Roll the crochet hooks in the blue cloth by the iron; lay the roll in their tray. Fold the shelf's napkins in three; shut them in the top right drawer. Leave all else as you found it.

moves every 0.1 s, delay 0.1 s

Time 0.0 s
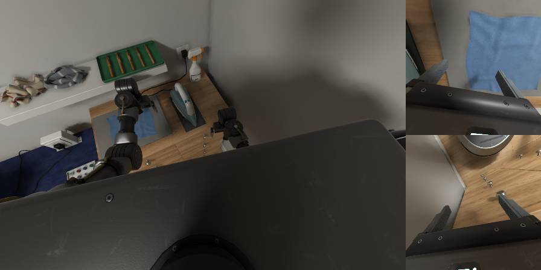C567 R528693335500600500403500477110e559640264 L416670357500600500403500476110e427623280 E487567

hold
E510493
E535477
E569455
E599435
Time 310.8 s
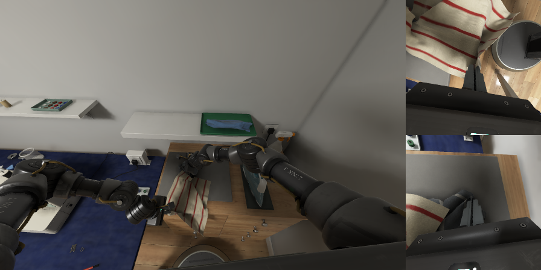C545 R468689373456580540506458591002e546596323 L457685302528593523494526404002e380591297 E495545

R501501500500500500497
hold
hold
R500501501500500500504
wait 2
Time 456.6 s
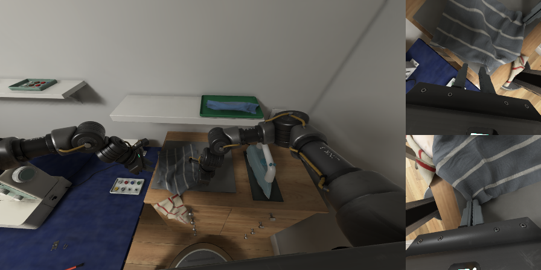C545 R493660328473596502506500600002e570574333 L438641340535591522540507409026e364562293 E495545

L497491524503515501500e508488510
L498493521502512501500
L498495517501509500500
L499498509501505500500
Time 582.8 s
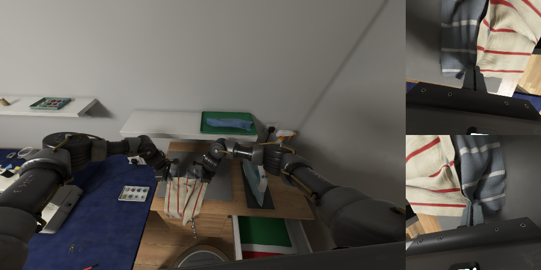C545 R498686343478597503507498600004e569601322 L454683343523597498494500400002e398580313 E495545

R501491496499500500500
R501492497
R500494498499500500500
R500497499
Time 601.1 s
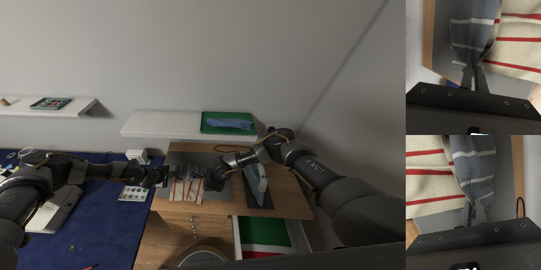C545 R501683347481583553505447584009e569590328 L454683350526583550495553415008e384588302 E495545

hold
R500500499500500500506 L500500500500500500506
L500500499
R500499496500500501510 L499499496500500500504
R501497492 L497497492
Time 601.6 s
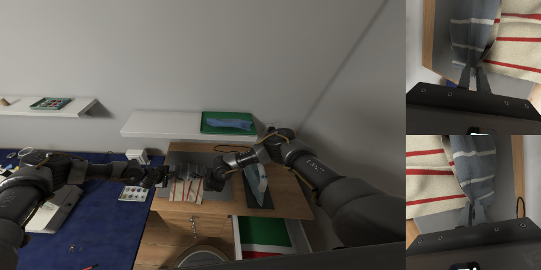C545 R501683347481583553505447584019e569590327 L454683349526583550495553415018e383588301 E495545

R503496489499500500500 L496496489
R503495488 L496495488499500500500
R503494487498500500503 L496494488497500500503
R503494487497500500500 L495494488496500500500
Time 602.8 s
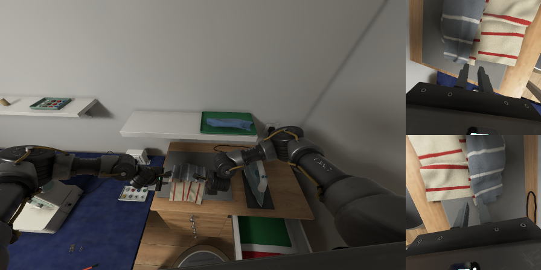C545 R504676335480590539506462592022e573587328 L450676338525590536494538408021e379580301 E495545

R501492495492500500500 L498492495491500501500
R500492496492500501500 L499492495492500501500
R500493497493500501500 L500492497493500500500
R500494498494500500500 L500494498494500500500
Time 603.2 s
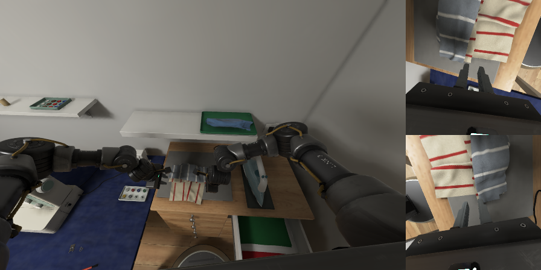C545 R504672333479594526506475597022e575583330 L449672336524594523494525403021e380574305 E495545

R500496498496500500500 L500496499496500501500
R500498499
hold
L500500499
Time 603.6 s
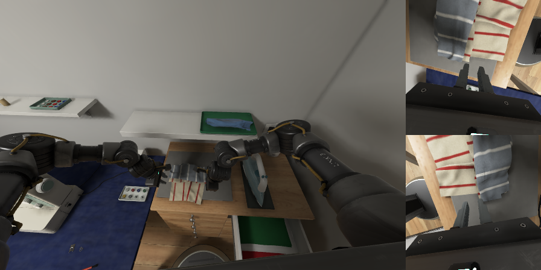C545 R504671332479595522506479598022e576582330 L449671335524595519494521402021e381573306 E495545

hold
hold
hold
R497502499498501501504 L503503499498500499504
R494505498497501502510 L508505497496499498510
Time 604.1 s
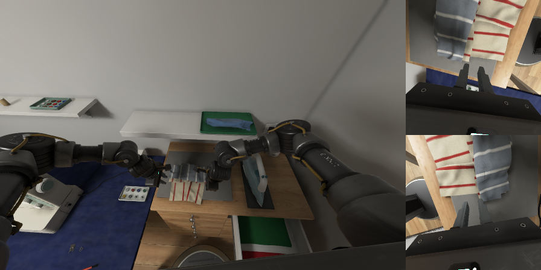C545 R504671332479595522506479598022e576582330 L449671335524595519494521402021e381573306 E495545

R491509497495501504500 L512508496494499497500
R489511496494502505507 L513511496493499496513
R489512495493502505500 L513513495493499495500
R489513495493502505506 L512513494492499495506e509508503
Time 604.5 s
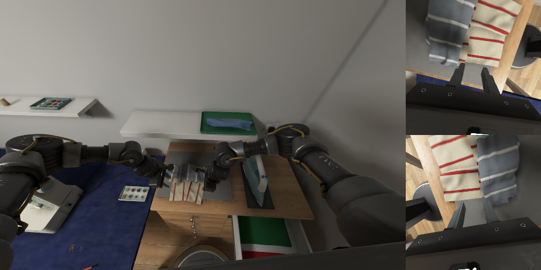C545 R500675330473595514510489599039e576586328 L454676333529595509496511401038e385577307 E495545

R489514495493502506500 L510513494492500496500
R490514495493503506500 L509514494493499496500
R492514495495504507500 L508515494495498494500
R493514496498505508500 L507514495497497493500
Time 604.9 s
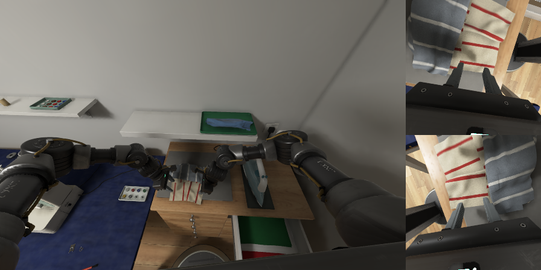C545 R495681328465594506514499599045e577592325 L458682331536593500498501400044e388581307 E495545

R494515497500505508500 L505515496499497492500
R495514497501504507500 L504514498500497493500
R498513498501503504500 L502512499500498496500
R500510500 L501509499
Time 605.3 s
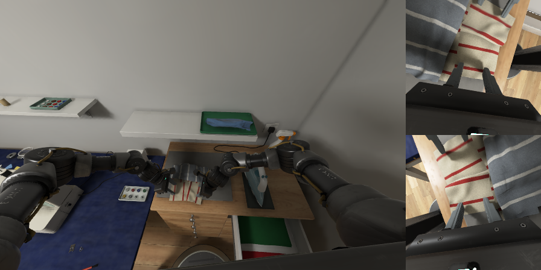C545 R494687328458590508520500598045e580598322 L460687330543590501502500400044e387587305 E495545

L500505500
R500502500 L500502500
hold
hold
R502502500500499500500 L499502500500501500500
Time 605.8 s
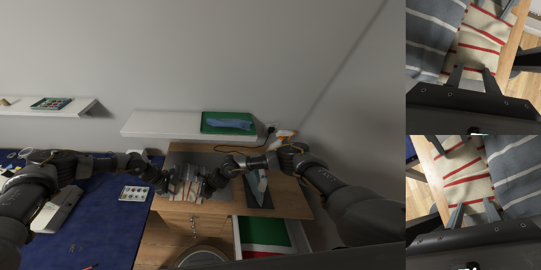C545 R493688328457590509521500598045e581600321 L460688330544590501502500400044e387588304 E495545

R503502501 L498502500
R505502501500498500500 L496502501500501500500
R507502501500497499500 L495502501
R508502502500497499500 L494502501500502501500
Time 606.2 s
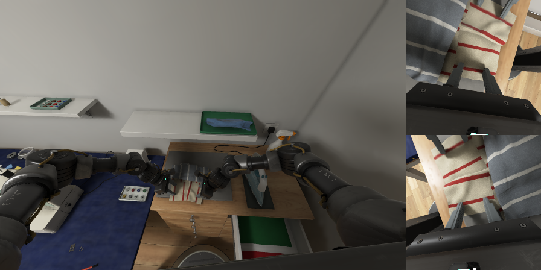C545 R494688328456589508519500598045e582599321 L460688330545589500501500400044e386588304 E495545

R507502502500497499500 L494502502
R508502502500497499500 L494502502500502501500
R508502502500497499500 L493502502
R508502502500497499500 L493502502500501500500
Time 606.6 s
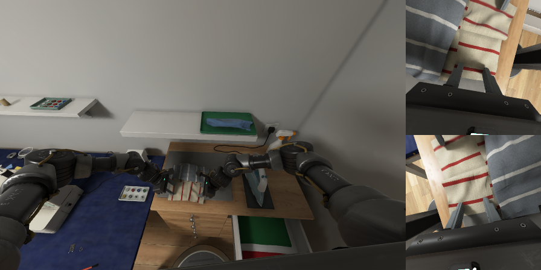C545 R497688328456590507515500599045e584598321 L458688331544590499499500400044e386587304 E495545

R507502502500497499500 L494502502500502500500
R507502502500497500500 L494502501500502501500
R508502502500497500500 L494502501
R508502502500497499500 L494502501500501501500
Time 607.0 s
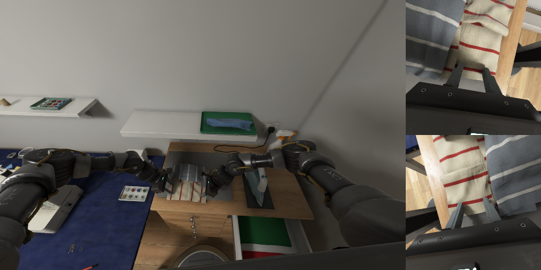C545 R499688329455589505510500599045e586597321 L456688331545589498496500400044e386587304 E495545

R508502501500497499500 L494502502500502501500
R506502501 L494502502
R505502501500498499500
hold
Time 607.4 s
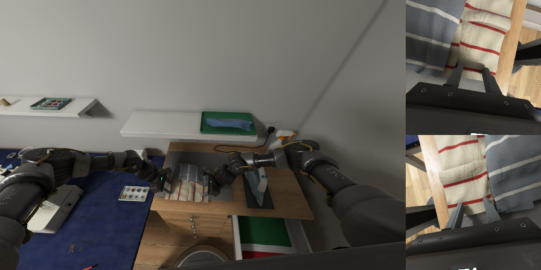C545 R502688329455589503507500600045e588596321 L455688332544590497494500400044e385586304 E495545

L498502500
hold
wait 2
R503502500 L497502500
R505502500 L497502500500501501500
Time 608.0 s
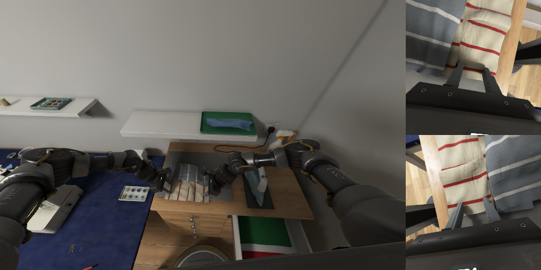C545 R502688329456590503506500600045e588596321 L454688332544590497494500400044e385586304 E495545

R506502500 L496501500
R506501501
R506501501 L497501500
R505501500500499499500 L497501500
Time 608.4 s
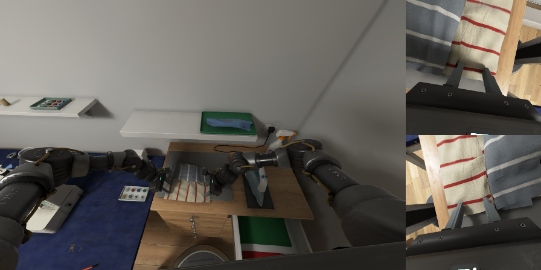C545 R504688329456590503506500600045e589596321 L453688332544590497493500400044e385586304 E495545

hold
R502501500
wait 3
R501498500500500499503 L500498500500500501503
R501494501500501498504 L500494501500500501504
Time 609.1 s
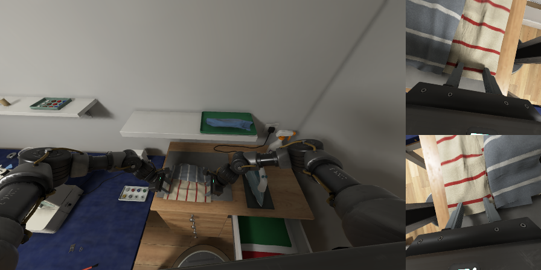C545 R505688329456590503505500600045e590596321 L453688332544590497493500400044e385586304 E495545

R500490502500501497500 L500491502500500502500
R499489502500500497504 L500489503500500503503
R498490504500500496500 L501489505501500505500
R498491507501500494503 L502491508502500506504
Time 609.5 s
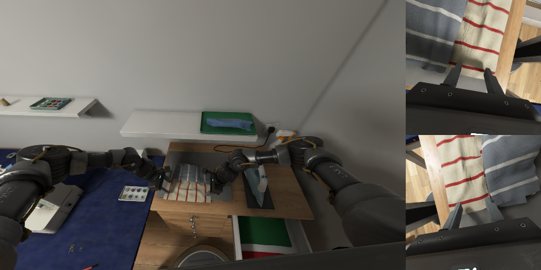C545 R505685330459591503506500600052e589593322 L453685332541591497493500400051e385583305 E495545

R498493510501500493500 L503493511502500507500
R497494512501500493503 L503494513502499507500
R497497513501500493500 L504496514502500506500
R497499514501500494500 L504499514501500505505
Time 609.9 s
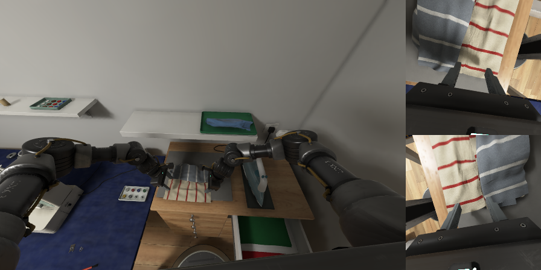C545 R504681334468595504506498600058e580588327 L454681337532595500494502400055e391579310 E495545

R496502514500500495500 L505503513501500505500
R496505513500500495503 L504505513501500505500
R498507510500501496500 L503506510500500504500
R499508506500501497500 L502508506500500503500
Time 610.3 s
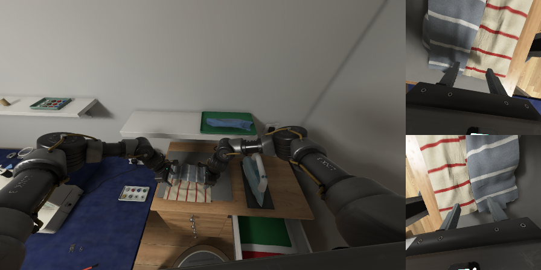C545 R502683340476597505506497600061e572587328 L456683343525597501493503400060e398579313 E495545

R500510503500500498500 L501511502
R499512500 L500512500
R500511500 L499511499
R500509500 L500508500
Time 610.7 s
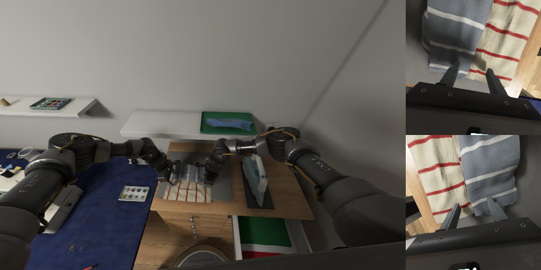C545 R502687341478597504506497600061e570589328 L456687344523597501494503400060e401582313 E495545

R500505500 L501505500
hold
hold
hold
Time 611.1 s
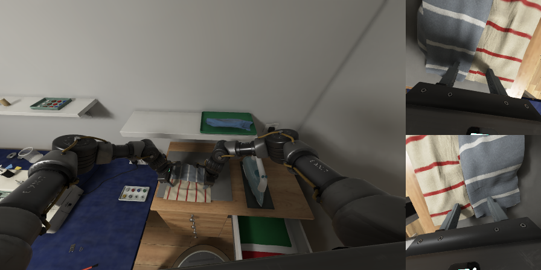C545 R502688342478597505506496600061e570590328 L456689344523597501493503400060e401583314 E495545

R500503501500500500495 L500502502500500500496
R500503503501500500500 L500502503
R500503504501500500494 L501502504501499500494
R501503504500500500494 L501502505501499500494
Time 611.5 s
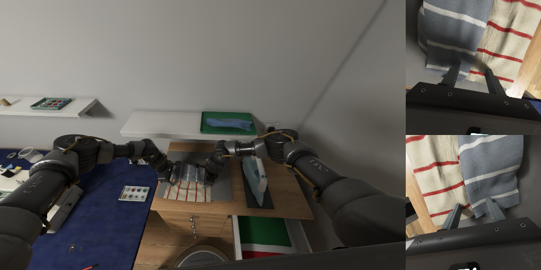C545 R502688342478597505506496600056e569590328 L456689345523597501494503400055e402583314 E495545

R501503505 L500502505
R501503505500500500494 L500502505500500500494
R501503505 L500502505
R501503504500500500494 L500502505500500500494
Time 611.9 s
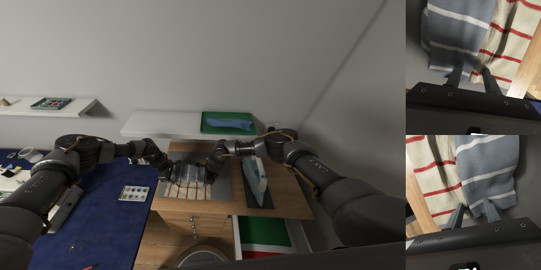C545 R502688344478597505506496600045e569590328 L456689346523597501494503400045e403583314 E495545

R501503505 L500502505
R500503504500500500494 L500502504500500500494
R500503504 L500502504
hold
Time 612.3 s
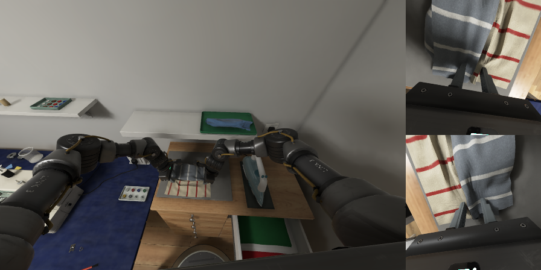C545 R502688345477597506506496600033e569590328 L456689348523597501494503400033e404583315 E495545

R501503502 L500502502
hold
hold
R500503502500500499497 L499502502500500500497
hold
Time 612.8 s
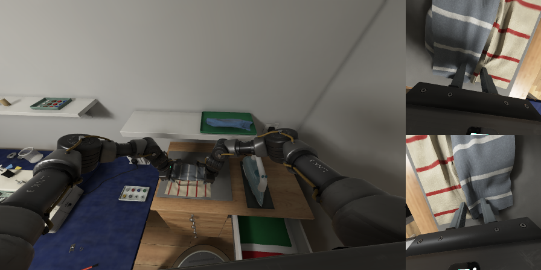C545 R502688345478597506506496600032e569590328 L456689348523597502494503400032e404583315 E495545

hold
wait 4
R501503501499500500496 L500502502500500500496
R501503503 L500502503
R501503504500500500494 L500502503500500500494
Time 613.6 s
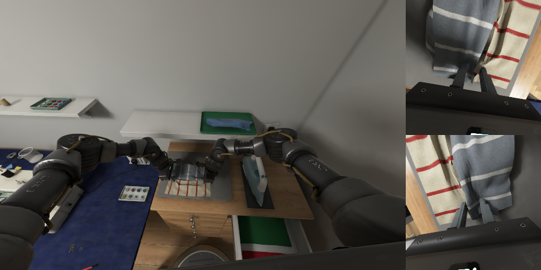C545 R502688346478597506506496600030e568589328 L456689348523597502494503400026e404583315 E495545

R500503503500500500494 L500502503
R501503503 L500502503500500500495
R501503503499500500494 L499502504
R501503504 L499502503499500500495
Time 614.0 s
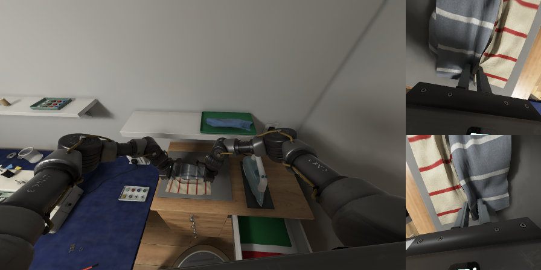C545 R502688347478597506506495600015e568589328 L456689350523597502494504400015e405583315 E495545

R501504503500500500495 L500502504
R501503503 L500502504500500500497
R501504503499500500497 L500502504
L500502503500500500497
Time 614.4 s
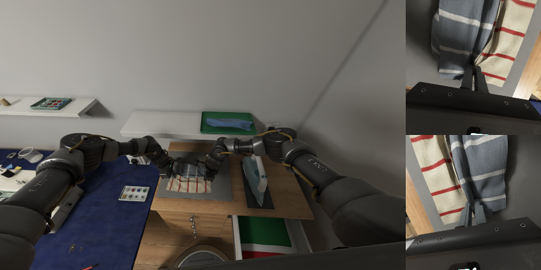C545 R502688348478597506506495600006e568589328 L456689351523597502494503400006e406583315 E495545

R501503502500501500497 L499502503
hold
hold
hold
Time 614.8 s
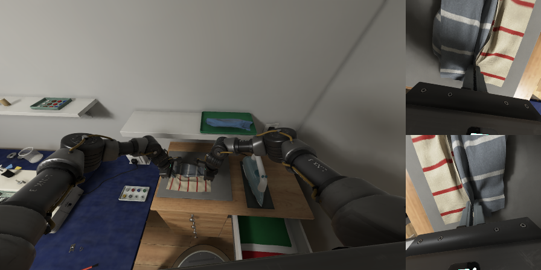C545 R502688349477597506506496600005e568589329 L456689351524597502493503400003e406583315 E495545

R501504502500500500504
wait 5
R501500501500500499500 L500499502
R501496501 L500495501500500501500
R501491501 L499490501
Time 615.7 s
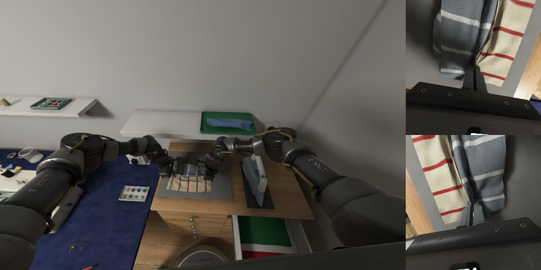C545 R502688348478597506506496600005e568589328 L457688351523597502494503400003e406583315 E495545

R501486499 L499486500
R500484498 L500484498
R500484498499500500500 L500484497
R500484499499500499500 L500484499500500501500
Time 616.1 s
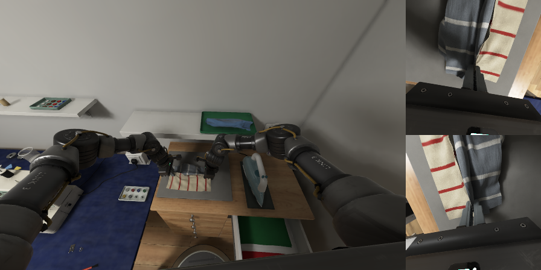C545 R502682348478597505506496600005e570585330 L456682351523597502493503400003e403578316 E495545

R500484499 L500485500
R500484500 L500485500500500501500
R500485499500500499500 L499484499500499501500
R501484499500500498500 L500484498500499502500
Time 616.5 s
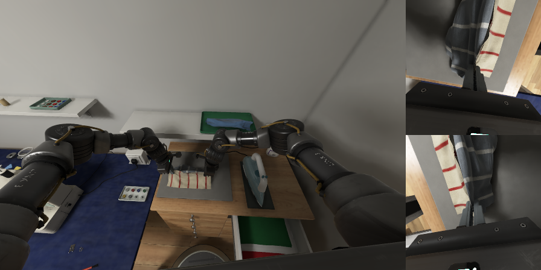C545 R502675348479598505506496600005e570580331 L456675350521598502494503400003e401573316 E495545

R500484498 L500484498
R500484498500500498500 L500484498
R501484499 L499484499500500501500
R501484499499500498500 L500484499500500502500
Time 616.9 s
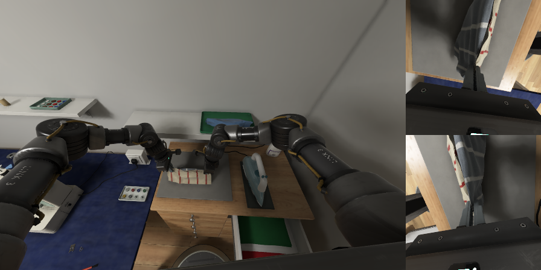C545 R502668347482598505507496600005e570576332 L456668350520598502494504400003e400569317 E495545

R501485499 L500485499500500502500
R501485499500500498500 L500485499500500502500
R501486499 L500485499
R500488499 L500488499500500501500
